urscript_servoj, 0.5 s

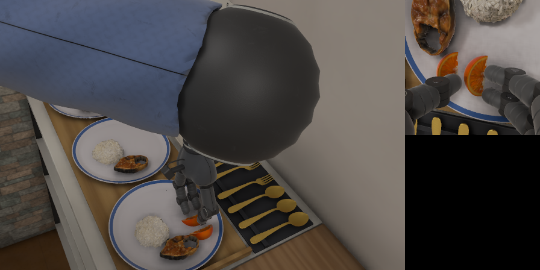R joints 94 77 -124 110 -72 -16 60, 504 -638 47, -10 -19 -98, 44 87 -21, 25, tips 0 -25 176, 15 23 178, -15 23 178. Torso joints 858. Base. Camera -2 -874 771, 67 34 -66, 54 -84 12
servoj([1.6337, 1.3405, -2.1648, 1.9265, -1.2492, -0.2784, 1.0455])
rq_move(213)
set_thumb([0.000, -0.025, 0.176])
set_index([0.015, 0.023, 0.178])
set_middle([-0.015, 0.023, 0.178])
set_torso([0.858])
set_base([0.000, 0.000, 0.0000])

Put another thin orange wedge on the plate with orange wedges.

servoj([1.6855, 1.2252, -2.1517, 1.9986, -1.2534, -0.3228, 0.6697])
rq_move(210)
set_index([0.015, 0.024, 0.178])
set_middle([-0.015, 0.024, 0.178])
set_torso([0.857])
set_base([0.000, 0.000, 0.0006])
